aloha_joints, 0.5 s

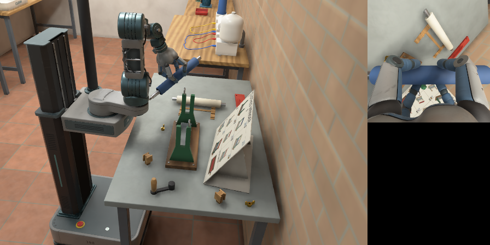R joints 9 -107 -17 135 42 46 64, 362 233 1019, 44 18 -88, 90 -6 44, 60, tips 0 -40 156, 40 0 157, 0 39 157, -40 0 157. Torso joints 570. Base. Camera 571 -1192 1693, -9 83 -55, 99 15 5
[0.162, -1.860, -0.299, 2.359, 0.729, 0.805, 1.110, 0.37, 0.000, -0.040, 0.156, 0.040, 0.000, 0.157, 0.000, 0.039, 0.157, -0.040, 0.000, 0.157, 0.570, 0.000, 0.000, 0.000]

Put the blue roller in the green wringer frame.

[0.354, -2.237, -0.404, 2.430, 1.084, 0.849, 0.628, 0.28, 0.000, -0.010, 0.143, -0.004, 0.003, 0.134, 0.000, -0.005, 0.132, 0.004, 0.003, 0.133, 0.569, 0.000, 0.000, 0.000]
